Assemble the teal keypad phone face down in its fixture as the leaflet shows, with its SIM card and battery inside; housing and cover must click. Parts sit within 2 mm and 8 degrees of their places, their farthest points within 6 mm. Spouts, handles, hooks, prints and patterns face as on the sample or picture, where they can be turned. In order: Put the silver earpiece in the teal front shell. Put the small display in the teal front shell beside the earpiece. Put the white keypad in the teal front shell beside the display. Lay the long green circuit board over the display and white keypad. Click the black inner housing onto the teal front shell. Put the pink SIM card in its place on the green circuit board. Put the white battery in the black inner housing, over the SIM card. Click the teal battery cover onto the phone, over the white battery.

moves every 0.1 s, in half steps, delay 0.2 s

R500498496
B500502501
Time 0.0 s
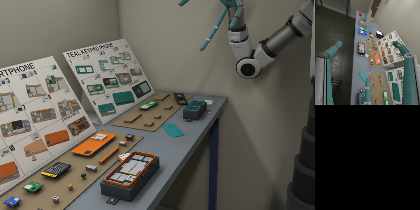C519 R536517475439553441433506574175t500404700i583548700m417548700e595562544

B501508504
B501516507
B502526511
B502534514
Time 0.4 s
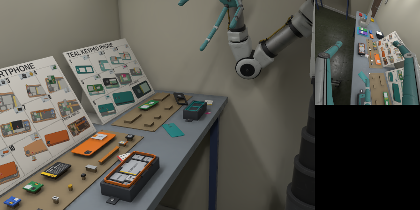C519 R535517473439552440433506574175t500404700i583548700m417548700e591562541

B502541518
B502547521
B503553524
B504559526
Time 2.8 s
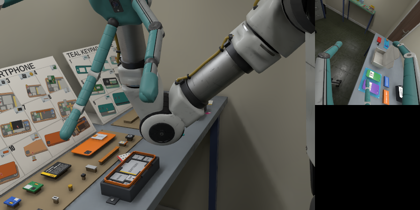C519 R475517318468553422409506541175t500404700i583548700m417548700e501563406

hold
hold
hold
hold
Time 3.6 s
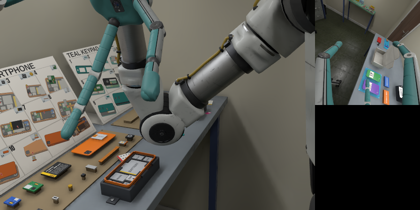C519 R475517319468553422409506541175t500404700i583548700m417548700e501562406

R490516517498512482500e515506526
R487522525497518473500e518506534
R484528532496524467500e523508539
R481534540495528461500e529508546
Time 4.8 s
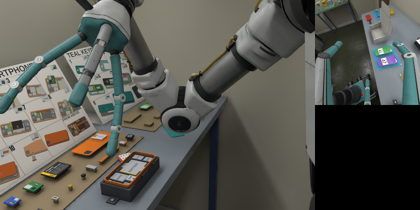C519 R466536342470567432463558573175t500404700i583548700m417548700e514565425

R492562612489578424500e574480588
R497560619489584424500e578474586
R503558623492590422500e580466587
R508554630494594423500e582458585
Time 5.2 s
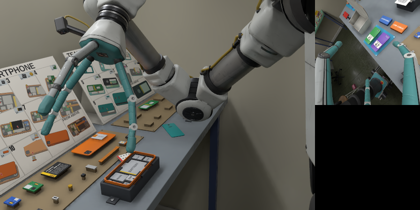C519 R464549364474575440531566569175t500404700i583548700m417548700e528562443

R513548635494598423500e584450583
R519542637493600425500e587442581
R525536638495604427500e587436577
R529528641497606431500e586428573
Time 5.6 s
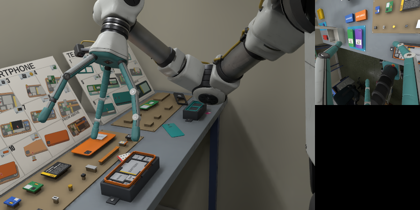C519 R466558384479582448581545538175t500404700i583548700m417548700e538557453

R531518639498610433500e582422567
R535508637500610437500e581414563
R535500635502612440500e574410556
R540494634505612442500e570402551
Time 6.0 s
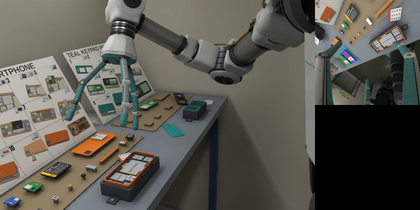C519 R471563409484589457598507479175t500404700i583548700m417548700e553545465

R542492632507612444500e567398545
R548498633511612445500e564392538
R557508638515612443500e561388532
R568520646521612442500e555382525
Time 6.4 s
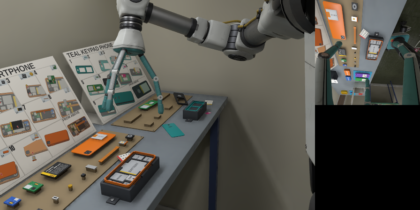C519 R479563436491594468555478420175t500404700i583548700m417548700e567525476

R578526649527610445500e550380518
R582522647533604448500e535376512
R585512642538598452500e525382507
R584500635540592457500e516386500
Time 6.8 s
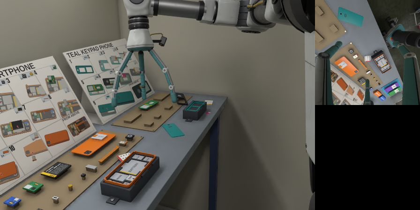C519 R490567458505598480496480402175t500404700i583548700m417548700e574510479

R583490627541586463500e511394495
R578480619542578467500e503404492
R571472608542570473500e493414491
R566468597541562477500e489422489
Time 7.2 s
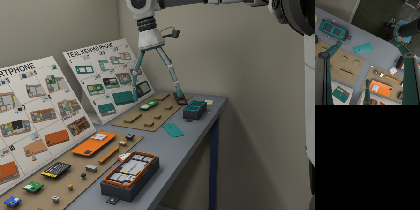C519 R507568485525597496440512421175t500404700i583548700m417548700e578486479

R560464586539556481500e485432488
R553462575536548482500e485442488
R544462564532542486500e483448488
R536466551528534489500e483458490
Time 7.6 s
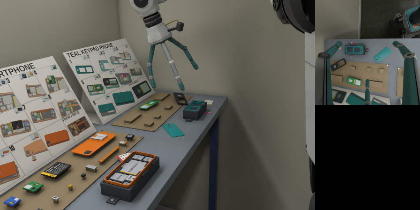C519 R518562502537593506420535451175t500404700i583548700m417548700e576473477

R527470540523526493500e487466490
R521476529519518494500
R516482518513512496500
hold
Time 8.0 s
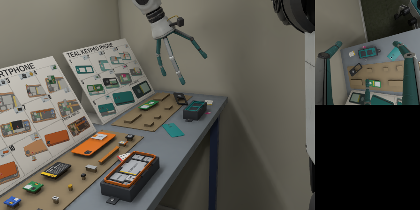C519 R524557510544589512416545471175t500404700i583548700m417548700e574466475

hold
hold
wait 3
R502494496
R503494494
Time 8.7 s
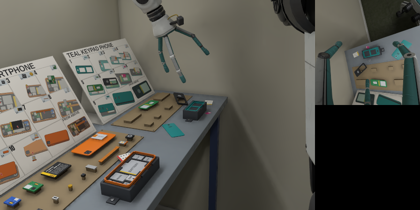C519 R525556511545588513416547474175t500404700i583548700m417548700e574465474

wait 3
Rt500504500i496498500m504498500
Rt500507500i493496501m507496501
Rt500526506i477487506m523487506
Rt500526505i477487505m523487505
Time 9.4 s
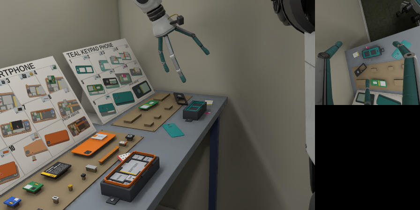C519 R525556511545588513416547474175t500405700i582547700m418547700e574465474

Rt500527504i477487504m523487504
Rt500527502i477487502m523487502
Rt500526500i477487500m523487500
Rt500526498i477487499m523487499
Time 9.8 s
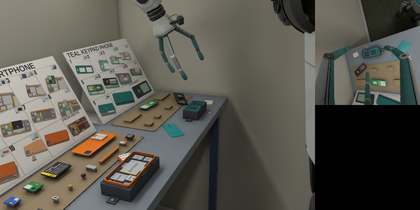C519 R525556511545588513416547474116t500436705i556532705m444532705e574465474

Rt500526496i481489497m519489497
Rt500526495i486491496m514491496
Rt500519496i490494496m510494496
Ri493496496m507496496
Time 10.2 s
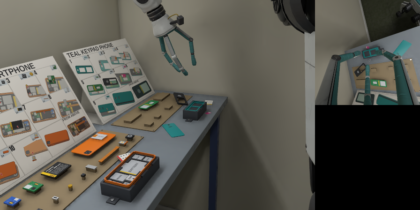C519 R525556511545588513416547474047t500472704i527516705m473516705e574465474

Ri496498498m504498498
hold
R501494504
R498488514
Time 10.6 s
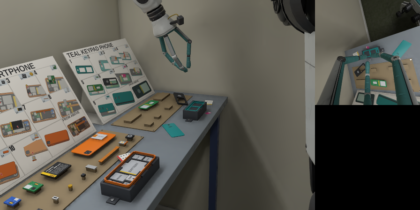C519 R525556511545588513416547474018t500491700i516509700m484509700e574465474

R493488539502498498500
R485492569
R482518582502494496500
R482558576503494494500
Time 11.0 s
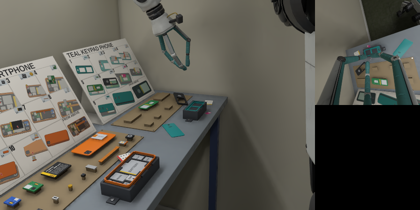C519 R524555517546588514416548474017t500491700i516509700m484509700e571465475

R487594557505492493500
R491616537505490493500
R493622521505490493500
R497620510505490495500
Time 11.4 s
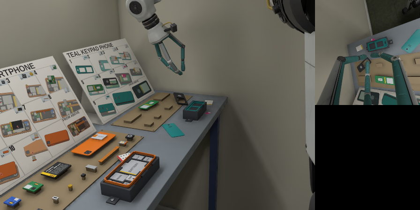C519 R521565528549586516419551472017t500491700i515509700m484509700e562468476

R500610504504492497500
R500596498502494498500
R502574496
R502550496502498500500
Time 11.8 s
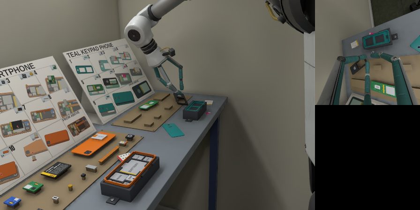C519 R521587531552583521423556469017t500491700i515509700m484509700e549477476

R502526496
hold
R502500496
hold
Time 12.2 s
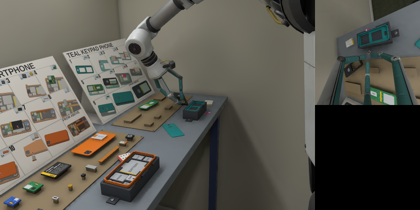C519 R521594531552583522423556469017t500491700i515509700m484509700e546480476

hold
Ri498499500m502499500
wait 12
R510496497
R520500499498498500500
R534508500
